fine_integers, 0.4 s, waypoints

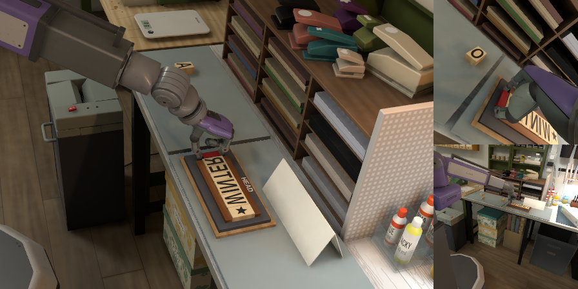R 628 -353 794, -1 -1 -100, 99 -15 0, 20, tips 15 17 122, 15 72 123, 7 33 76, -8 29 69, -18 30 60. Base. Camera 75 -1214 1613, 43 66 -61, 87 -49 8
62787,-35252,79370,23808,20423,-171,1969,1549,1747,12223,1505,7157,12314,682,3275,7570,-813,2913,6882,-1788,3039,6044,0,0,0

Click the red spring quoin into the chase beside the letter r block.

62340,-35230,80770,23789,20406,-156,2817,1549,1343,12224,1509,7899,12314,682,3375,7870,-795,2987,7145,-1735,3145,6630,-19,-2,-1
